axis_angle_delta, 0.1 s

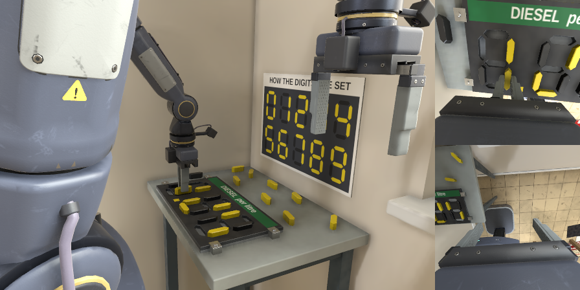R 422 -170 277, 0 0 -100, 0 -100 0, 110. L 375 337 32, 1 6 -100, -2 -100 -6, 13. Base. Camera 102 -439 360, 42 87 -25, 90 -44 0

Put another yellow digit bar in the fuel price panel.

right position: 0.0 0.0 0.0
left position: 0.0 0.0 -0.7; rotation: 0.53 -0.83 0.15 0.1; gripper: 0.0
base: 0.0 0.0 0.0
